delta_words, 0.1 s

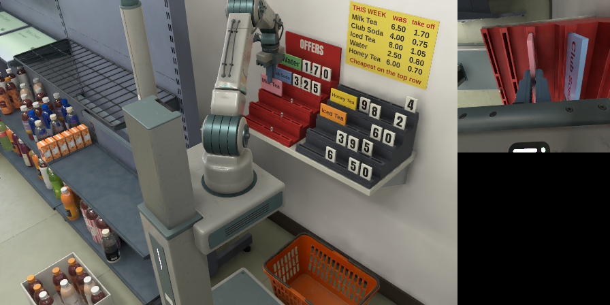R 108 848 1656, 1 100 -1, 74 0 67, 5. Base. Camera 1016, -4 58 81, 100 7 0

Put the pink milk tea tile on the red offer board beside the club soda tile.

R down 13 near 1 tipaway 0 close 5 B500500500
